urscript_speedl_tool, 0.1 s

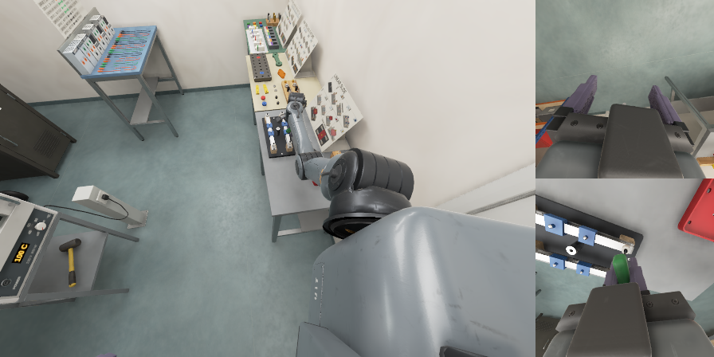R 134 744 726, 1 100 3, 62 2 -79, 20. L -469 703 -243, 0 100 0, 22 0 98, 94. Base. Head -77 60. Camera 1754, 0 87 50, 100 0 0

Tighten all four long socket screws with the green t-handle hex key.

speedl(in_tool([0.001, -0.002, 0.005, 0.00, 0.00, 0.00]), a=5) # right
rq_move(226) # right
speedl(in_tool([0.000, 0.000, 0.000, 0.00, 0.00, 0.00]), a=5) # left
rq_move(0) # left
set_base([0.000, 0.000, 0.00])
set_head([0.00, 0.00])
